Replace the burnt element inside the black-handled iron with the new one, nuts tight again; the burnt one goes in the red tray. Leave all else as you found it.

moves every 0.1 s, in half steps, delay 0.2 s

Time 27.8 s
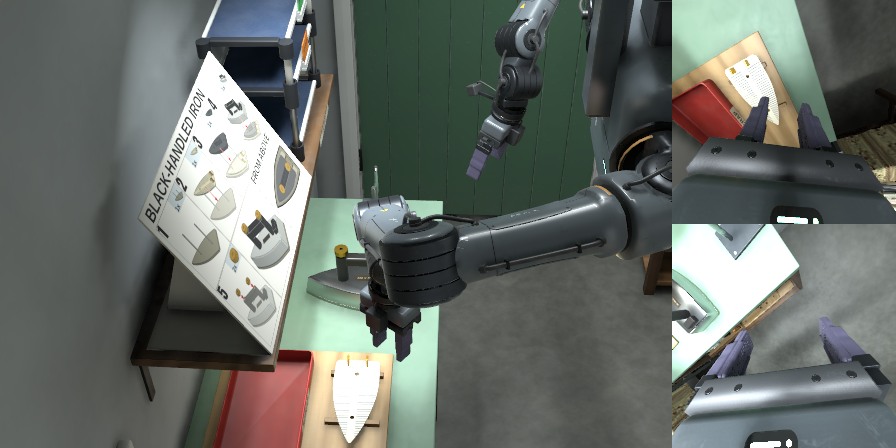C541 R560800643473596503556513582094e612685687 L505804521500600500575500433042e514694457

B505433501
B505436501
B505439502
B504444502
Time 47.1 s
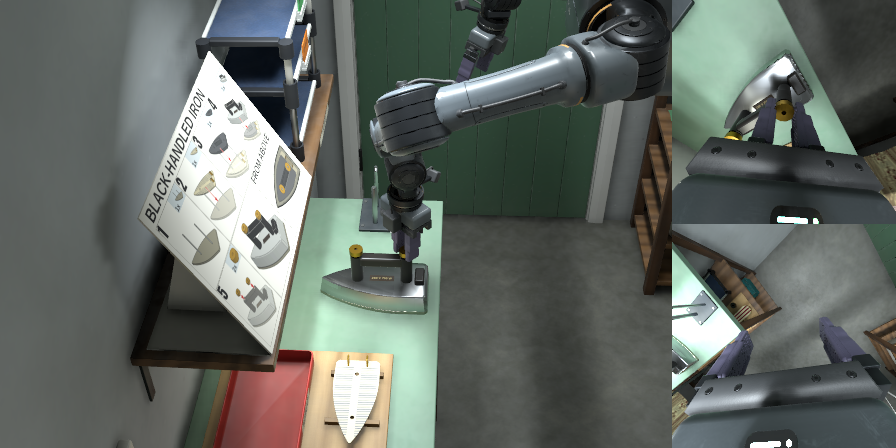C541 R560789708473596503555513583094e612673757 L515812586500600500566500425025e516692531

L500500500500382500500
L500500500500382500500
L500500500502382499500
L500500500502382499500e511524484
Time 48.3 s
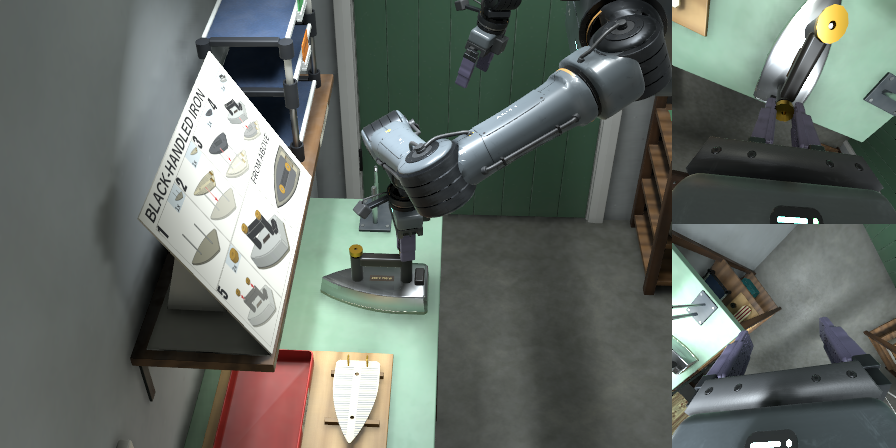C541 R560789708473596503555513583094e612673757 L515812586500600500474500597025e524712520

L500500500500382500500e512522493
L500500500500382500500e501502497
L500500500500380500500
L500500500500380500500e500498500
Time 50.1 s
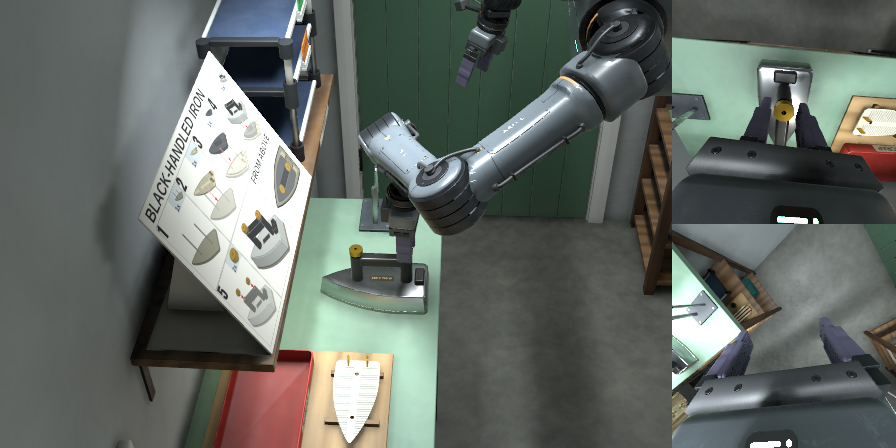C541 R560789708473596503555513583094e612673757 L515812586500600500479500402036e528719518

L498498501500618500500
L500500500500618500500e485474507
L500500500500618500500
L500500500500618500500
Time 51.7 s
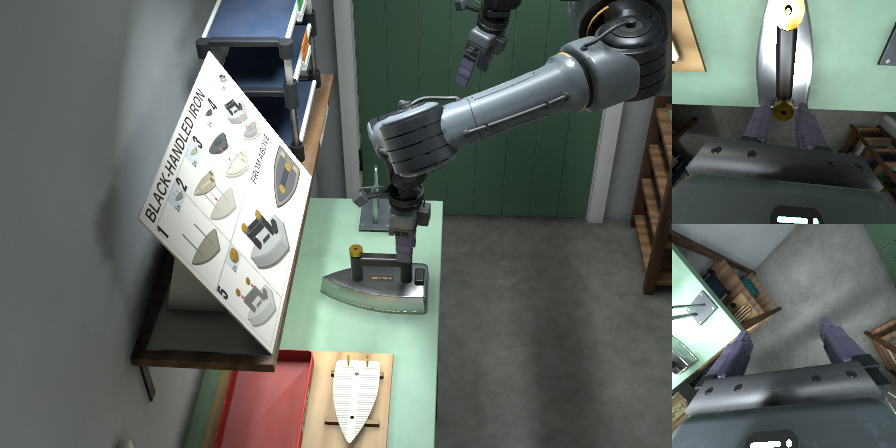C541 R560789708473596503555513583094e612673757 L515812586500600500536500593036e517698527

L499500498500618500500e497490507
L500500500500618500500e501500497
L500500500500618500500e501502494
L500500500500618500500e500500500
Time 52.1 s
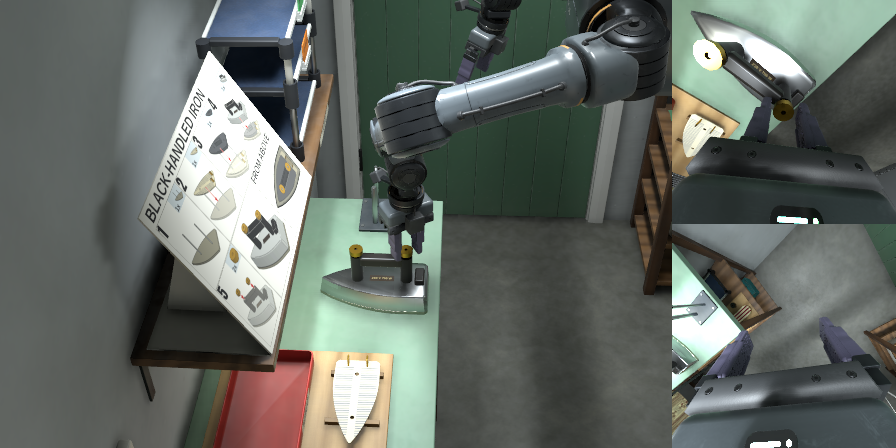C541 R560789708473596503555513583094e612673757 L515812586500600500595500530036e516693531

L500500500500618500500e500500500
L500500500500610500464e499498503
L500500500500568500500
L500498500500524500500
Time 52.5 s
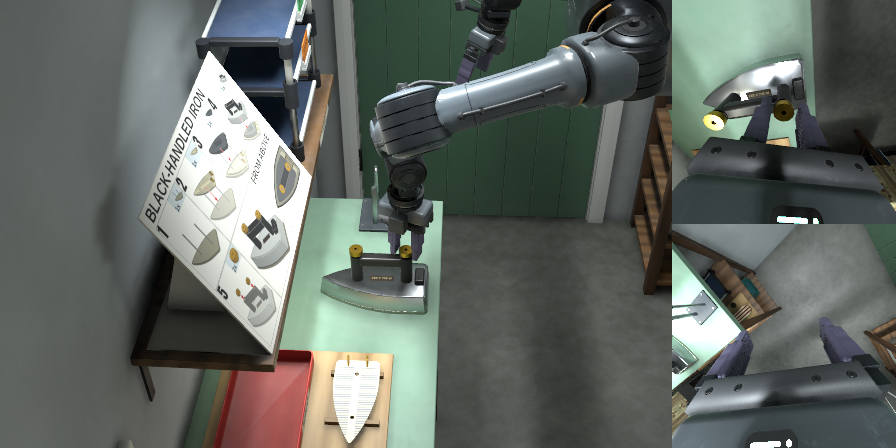C541 R560789708473596503555513583094e612673757 L515812586500600500583500444036e516693530

hold
hold
hold
hold
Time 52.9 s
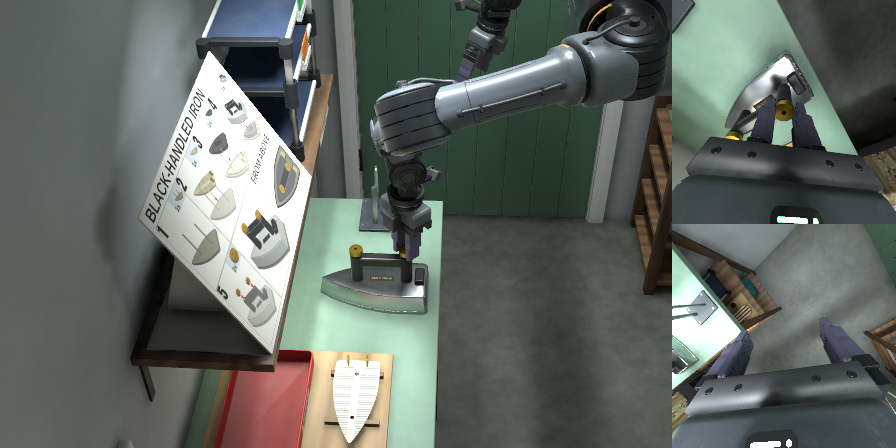C541 R560789708473596503555513583094e612673757 L515811586500600500562500422025e516692531

hold
L500500500500450500500
L500500500500400500500
L500500500500384500500
L500500500500382500500
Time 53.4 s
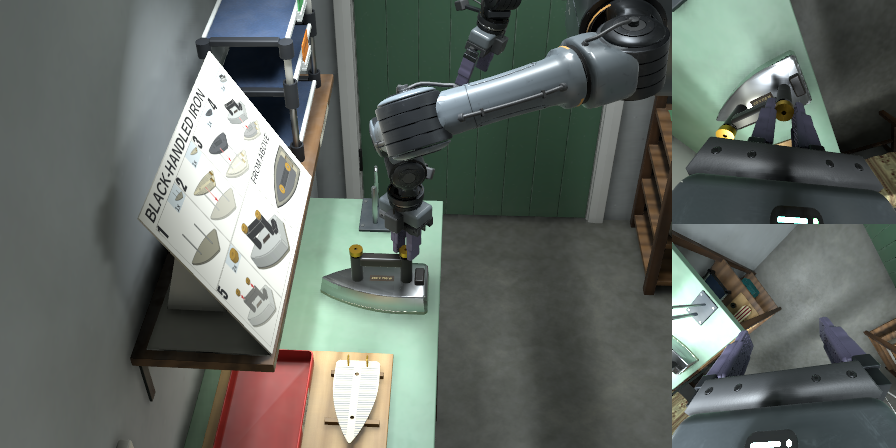C541 R560789708473596503555513583094e612673757 L515811586500600500580500441025e516693530

L500500500500382500500
L502500499500382500500
L502500499502382499500e510524486
L502500499502382499500
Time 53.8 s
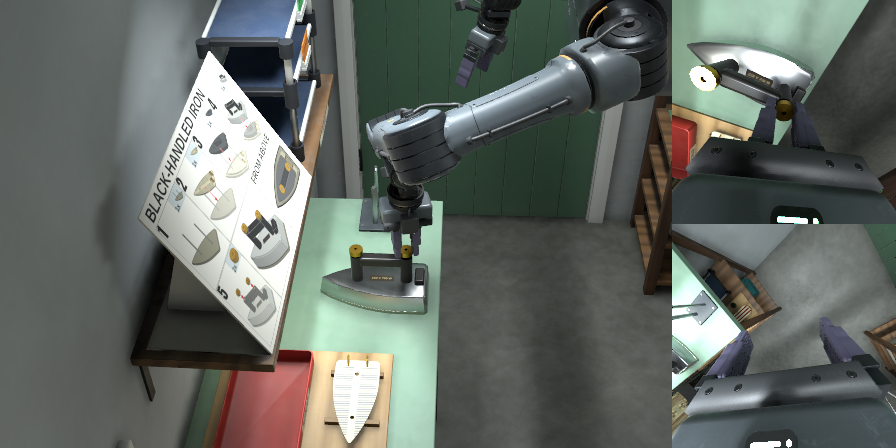C541 R560789708473596503555513583094e612673757 L515811586500600500597500525025e519701525

L502500499500382500500
L502500499499382498500
L502500499502382499500
L502500499500380500500
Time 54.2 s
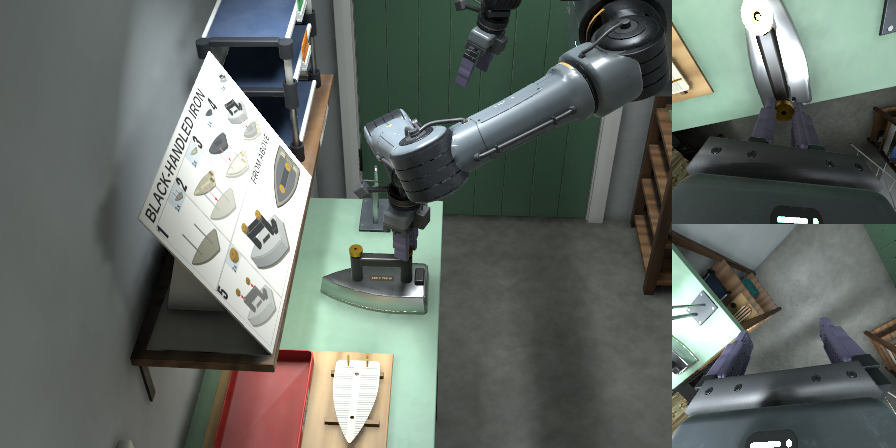C541 R560789708473596503555513583094e612673757 L515811586500600500541500591025e521707522

L503500501499382498500e510520496
L503500501502382499500
L503500501502382499500
L501500502502382499500
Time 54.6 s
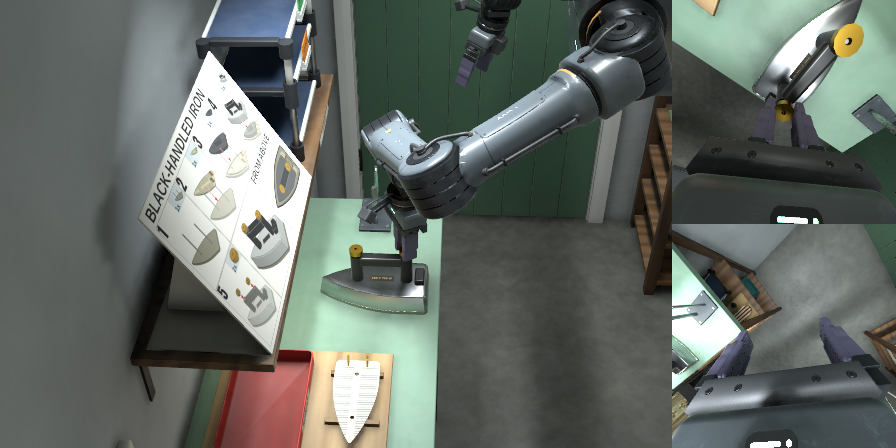C541 R560789708473596503555513583094e612673757 L515811586500600500454500589025e524712520

L501500502502382499500e502502499
L501500502502382499500
L501500502500380500500e498498501
L501500502500380500500e498498501
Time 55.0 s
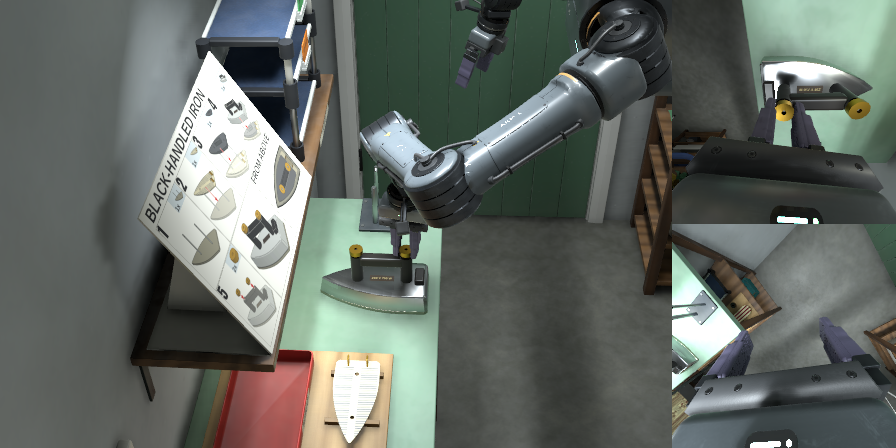C541 R560789708473596503555513583094e612673757 L515811586500600500402500519025e526716519

L501500502502382499500e499498498
L500500500500382500500e499498498
L500500500500382500500
L500500500500390500511
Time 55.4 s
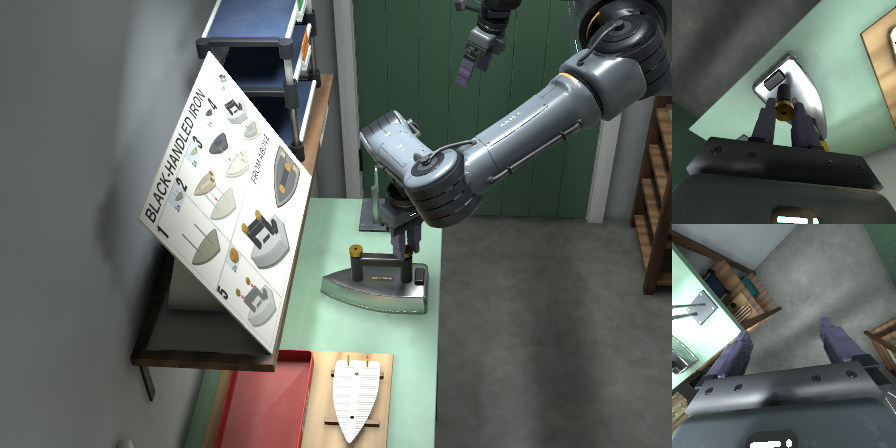C541 R560789708473596503555513583094e612673757 L515811586500600500424500435025e526716519

L500500500500430500500
hold
hold
L500500500500500500500
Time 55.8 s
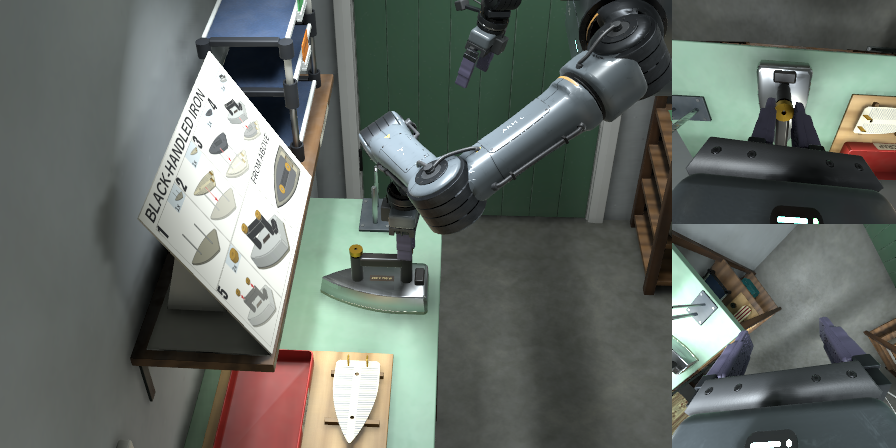C541 R560789708473596503555513583094e612673757 L515811586500600500478500402025e527719518

hold
hold
hold
L498500501500550500500e492486503
L498500501500600500500
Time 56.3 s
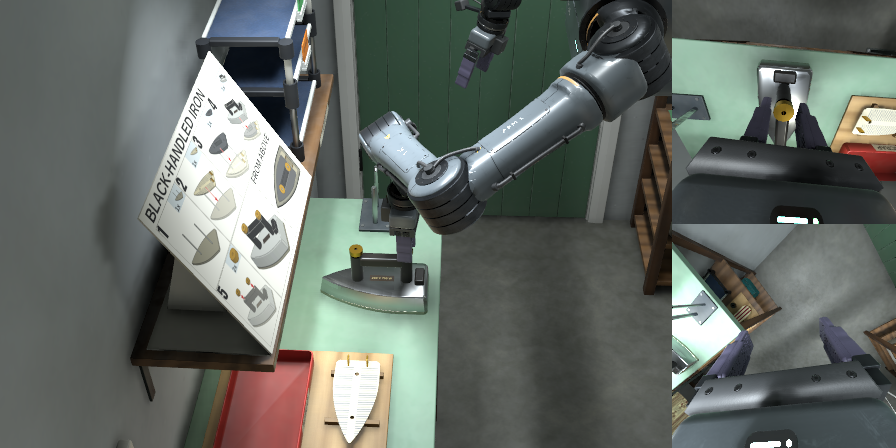C541 R560789708473596503555513583094e612673757 L515811586500600500479500402036e528719518

L500500500500616500500e486474504
L502500499500618500500
L500500500500620500500
L500500500500618500500e488476507
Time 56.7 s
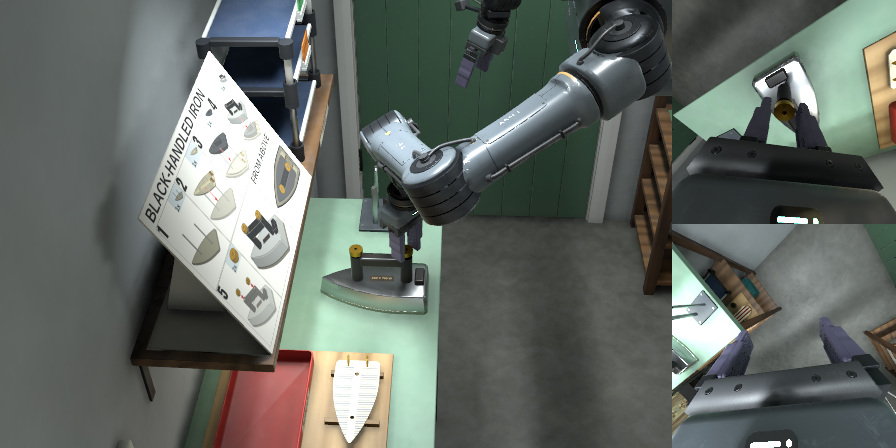C541 R560789708473596503555513583094e612673757 L515811586500600500421500439036e525715519

L500500500500618500500
L500500500500618500500
L502500499500618500500e486470511
L500498500500618500500
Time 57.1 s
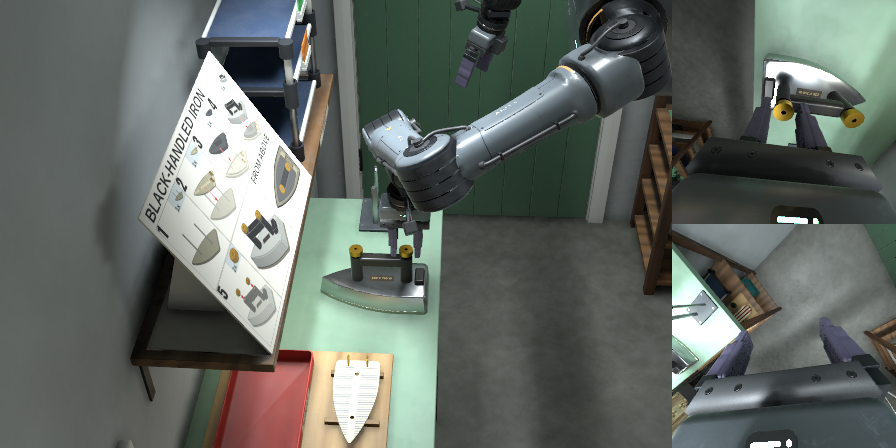C541 R560789708473596503555513583094e612673757 L515811586500600500403500525036e523710521

L500498500500618500500
L501500502500618500500
L500500500500618500500e487470520
L500500500500618500500
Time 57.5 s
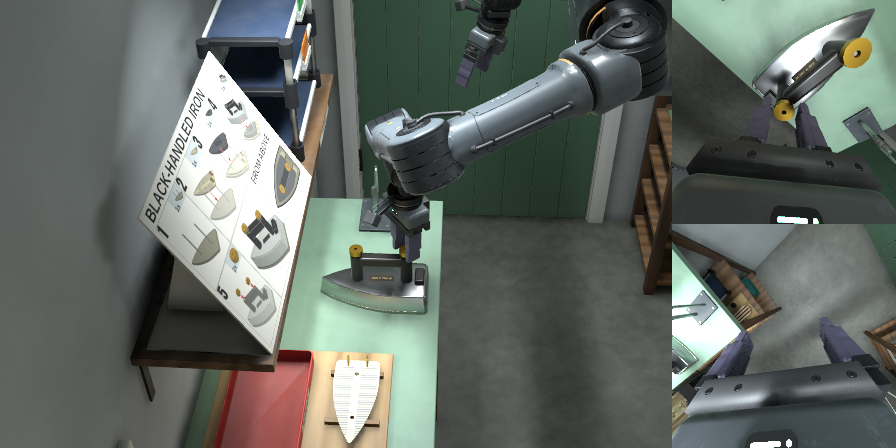C541 R560789708473596503555513583094e612673757 L515811586500600500459500591036e520704523

L500500500500618500500
L500500500500618500500e488468519
L500500500500618500500
L500500500500618500500e494482513
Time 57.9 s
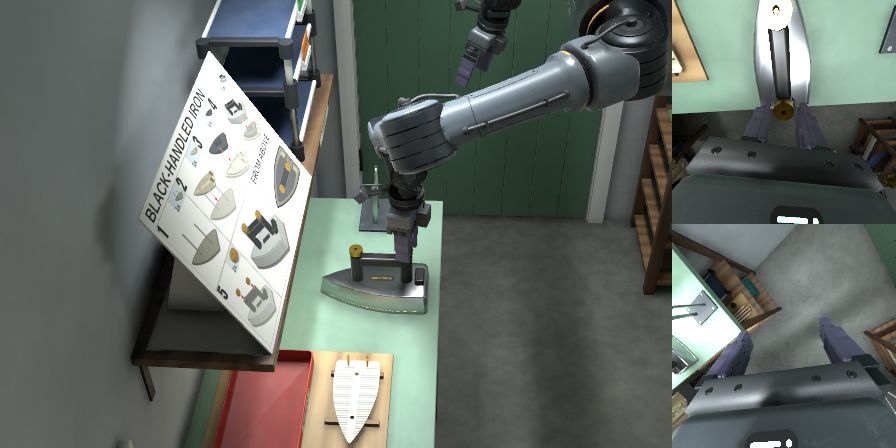C541 R560789708473596503555513583094e612673757 L515811586500600500545500589036e517697527

L500500500500618500500e497490507
L500500500500618500500e499498503
L500500500500618500500e501502494
L500500500500620500500e500500500
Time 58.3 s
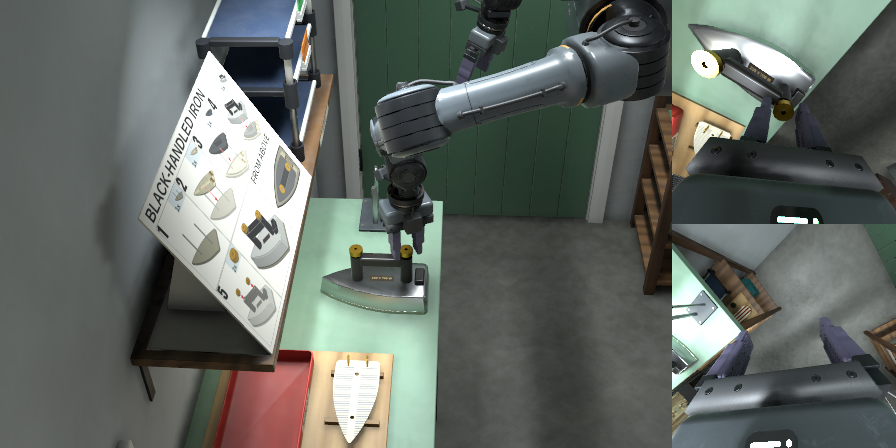C541 R560789708473596503555513583094e612673757 L515811586500600500598500520036e516693530

L500500500500620500500e500500500
L500498500500610500464
L500500500500568500500e499496506
L500500500500524500500
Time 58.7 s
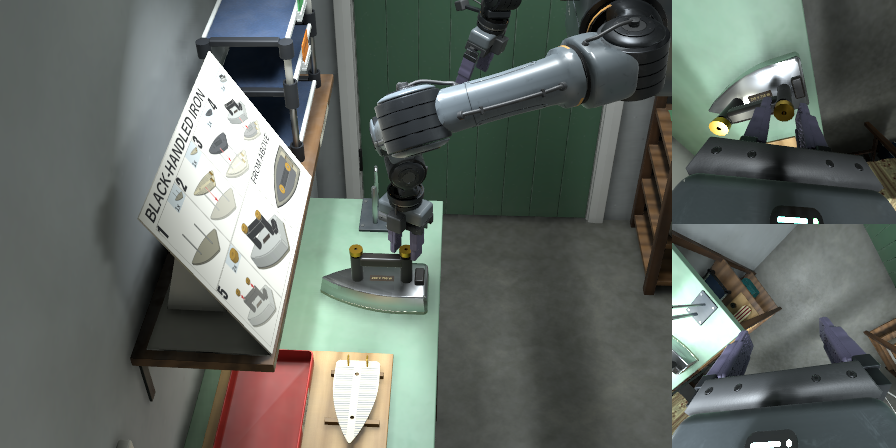C541 R560789708473596503555513583094e612673757 L515811586500600500577500436036e516693530

hold
hold
hold
L499500498500492500500
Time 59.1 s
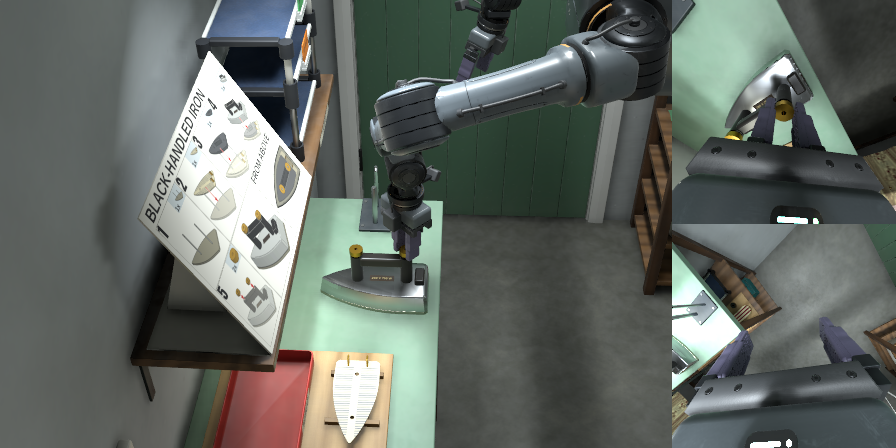C541 R560789708473596503555513583094e612673757 L515811586500600500562500422025e516692531

L500500500500450500500
L500500500500406500500
L500500500500386500500
L500500500500382500500
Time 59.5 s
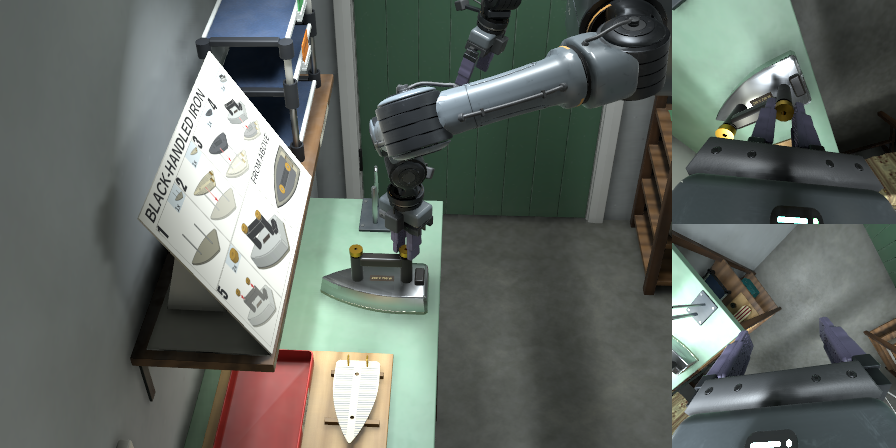C541 R560789708473596503555513583094e612673757 L515811586500600500581500441025e516693530

L500500500500380500500
L502500499500382500500e511526484
L502500499500382500500
L502500499500382500500
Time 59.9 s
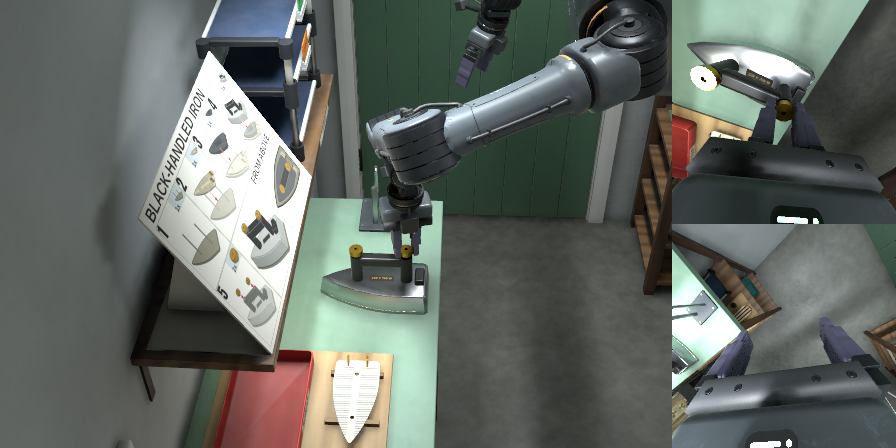C541 R560789708473596503555513583094e612673757 L515811586500600500597500526025e519701525

L502500499502382499500
L502500499502382499500
L502500499500382500500e509520492
L502500499500382500500
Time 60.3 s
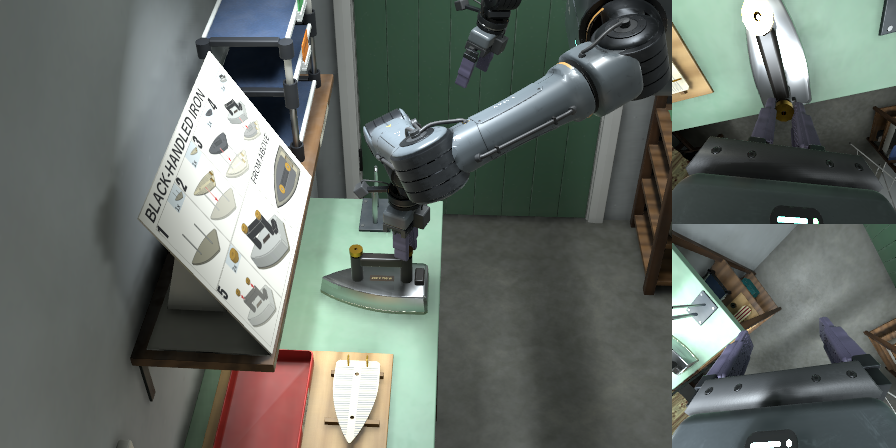C541 R560789708473596503555513583094e612673757 L515811586500600500540500592025e521707522

L503500501502382499500
L503500501502380499500
L503500501500382500500
L501500502502382499500e510518496
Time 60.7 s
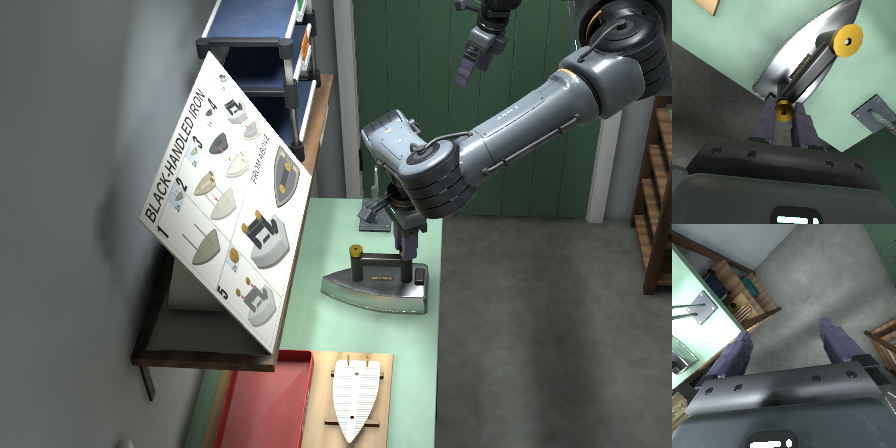C541 R560789708473596503555513583094e612673757 L515811586500600500453500588025e524712520

L501500502502382499500e500500500
L501500502500382500500
L501500502500382500500e498498501
L501498502500390500500e497494499
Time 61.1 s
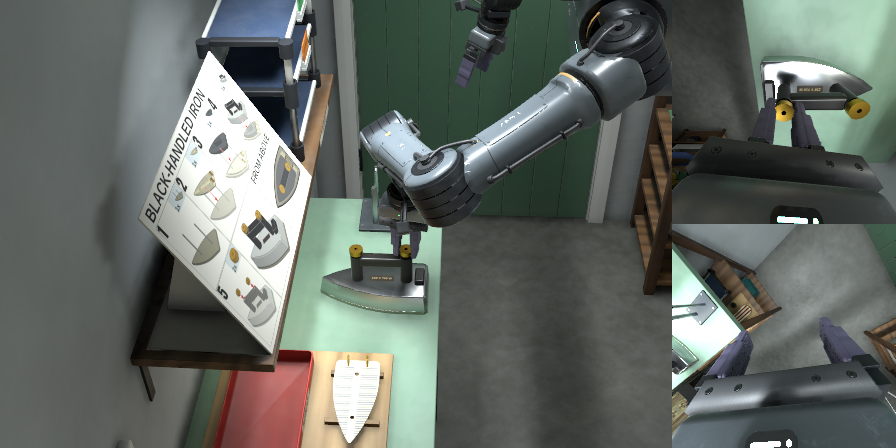C541 R560789708473596503555513583094e612673757 L515811586500600500402500519025e526715519

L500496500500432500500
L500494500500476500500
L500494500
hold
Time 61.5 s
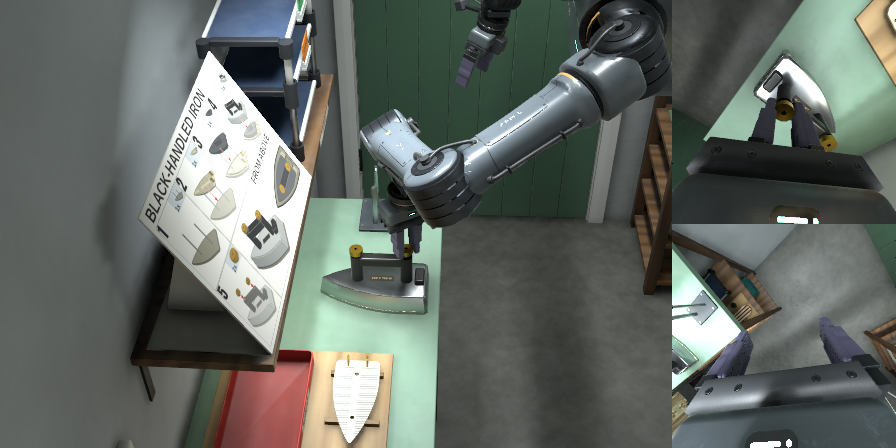C541 R560789708473596503555513583094e612673757 L515811586500600500410500457025e526715519

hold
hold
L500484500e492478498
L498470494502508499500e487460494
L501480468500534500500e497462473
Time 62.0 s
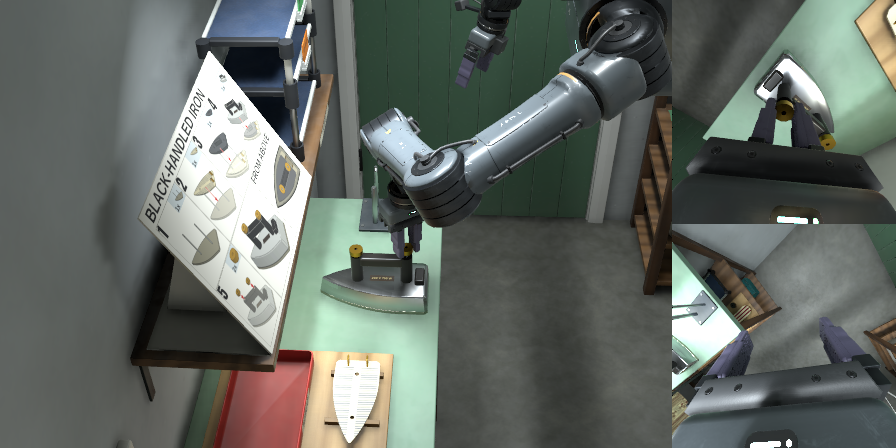C541 R560789708473596503555513583094e612673757 L515810586500600500410500456025e526715519

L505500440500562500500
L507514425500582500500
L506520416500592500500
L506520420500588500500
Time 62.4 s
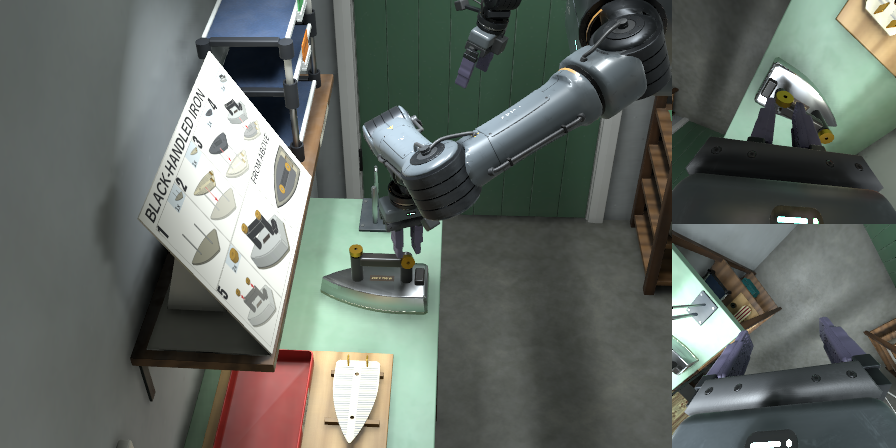C541 R560789708473596503555513583094e612673757 L516807579500600500402500480023e526708513

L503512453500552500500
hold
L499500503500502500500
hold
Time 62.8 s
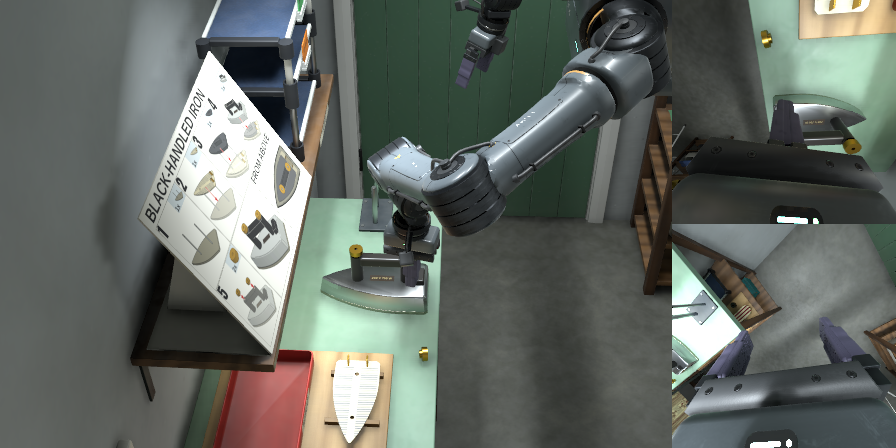C541 R560789708473596503555513583094e612673757 L517810564500600500407500536000e532705501

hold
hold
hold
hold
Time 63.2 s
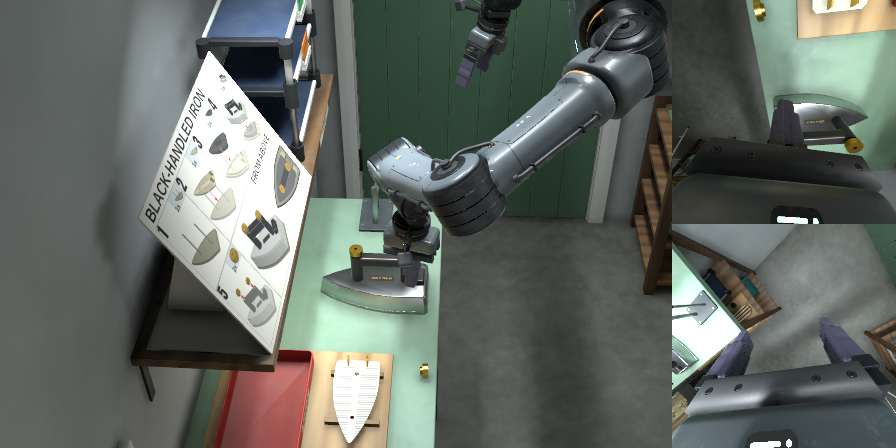C541 R560789708473596503555513583094e612673757 L517810564500600500407500537000e532705501

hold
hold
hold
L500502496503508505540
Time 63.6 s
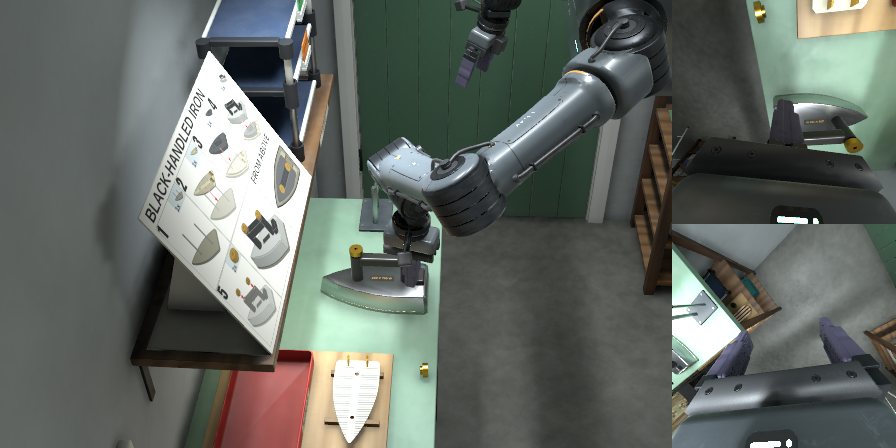C541 R560789708473596503555513583094e612673757 L517810564500600500407500537000e532705502

L499506491505516511540
L499510484507526519540
L498512482510536527540
L499514477512544530532
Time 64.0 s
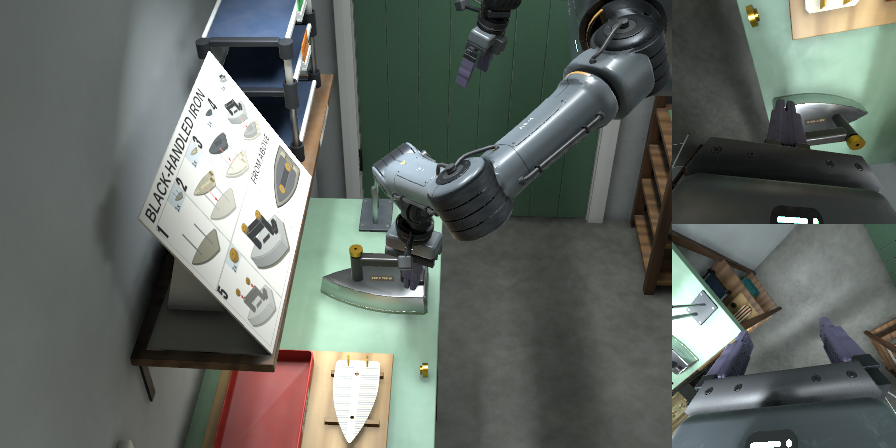C541 R560789708473596503555513583094e612673757 L516811563494600503411493544009e534705499

L501514476514548534500
L501514476515548535500
L501516476514550536500
L502516470507550541500
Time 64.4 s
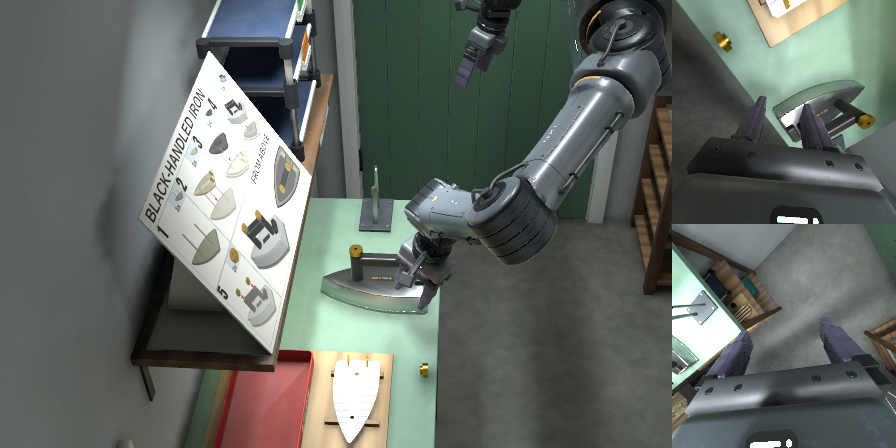C541 R560789708473596503555513583094e612673757 L517814558475595517434470569048e546704486

L506518465500550545500
L512522459488542548500
L517522456474530549500
L521522458468518546500e534548502
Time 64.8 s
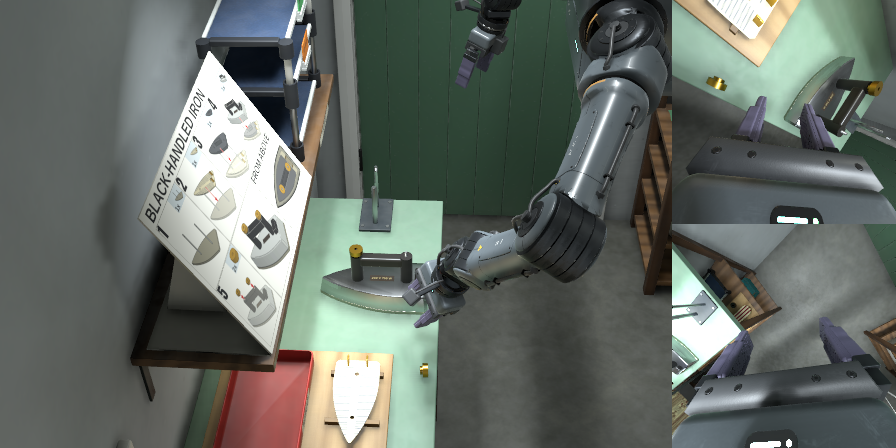C541 R560789708473596503555513583094e612673757 L518818551457584532475455586048e561704477

L519520459467512545500
L522520460464510544500e523570521
L520518461463508542500e523578528
L522514467469506536500
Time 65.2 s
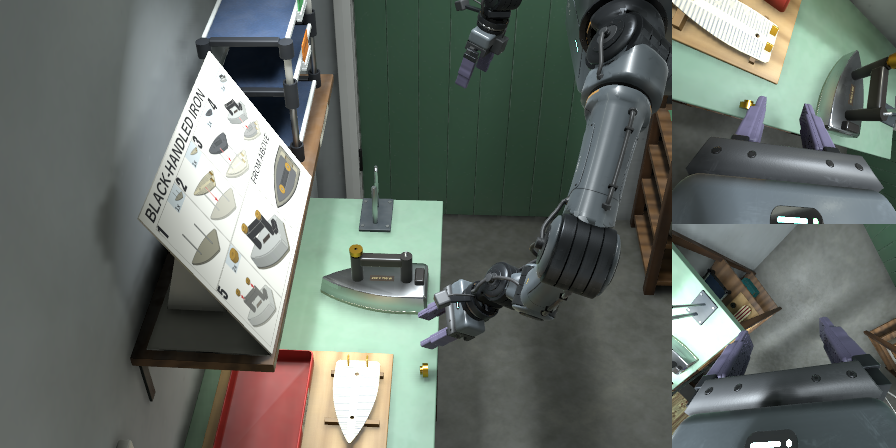C541 R560789708473596503555513583094e612673757 L522823542434572521501473596048e567713477

L517510475475506532500e523562528
L510508482482504523500e524546523
L508506490488502515500e520528513
hold
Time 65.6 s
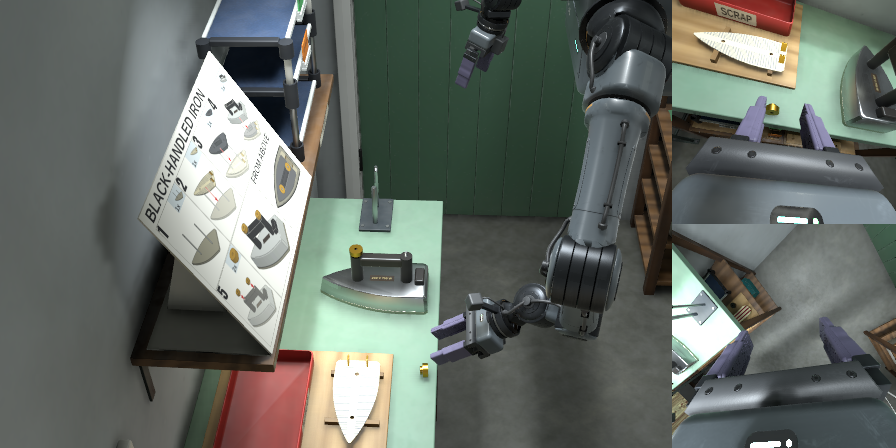C541 R560789708473596503555513583094e612673757 L526826536418556511510496599048e572728483

L500500500
hold
hold
L500500500
hold
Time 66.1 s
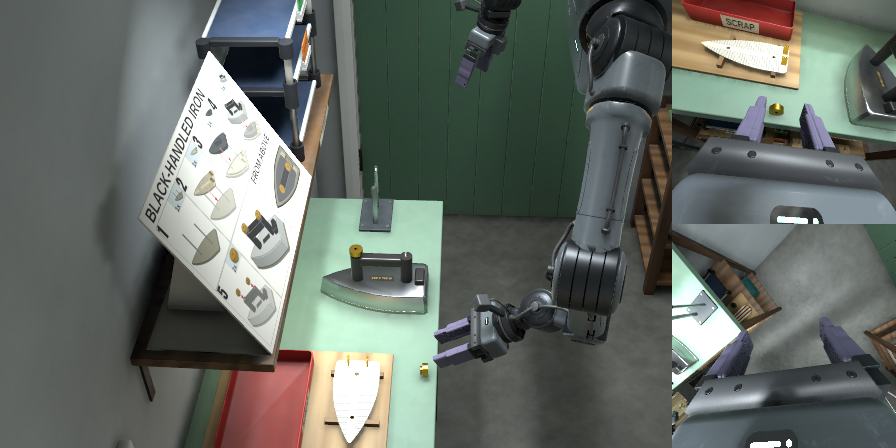C541 R560789708473596503555513583094e612673757 L526826535416553509511500599048e575731484

hold
hold
hold
L498502501
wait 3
L493512497500496500500
L487526494500490500500
